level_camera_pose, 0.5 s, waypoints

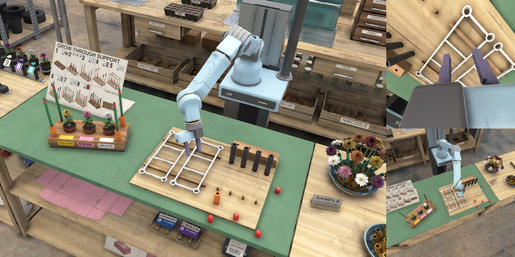R 68 917 1011, 22 90 -37, -87 1 -49, 38. Base. Camera 1064, 3 63 78, 100 -5 0
R517729503522590463413501451038 B500500500

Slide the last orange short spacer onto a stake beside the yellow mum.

R539747473518568429403500475038
